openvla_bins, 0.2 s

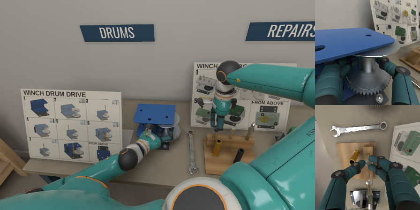R 226 81 677, 6 75 65, 12 -66 75, 6, tips 0 -13 146, 12 11 146, -12 8 147. L 37 93 764, 60 -40 70, 80 37 -47, 33, tips 0 26 146, 12 -25 146, -12 -24 145. Base. Camera 648, -6 -75 -66

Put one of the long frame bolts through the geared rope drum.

126 116 118 128 128 128 0 128 128 128 128 128 128 128 128 128 129 128 129 128 128 128 36 128 128 128 128 128 128 128 128 128 128 128 128
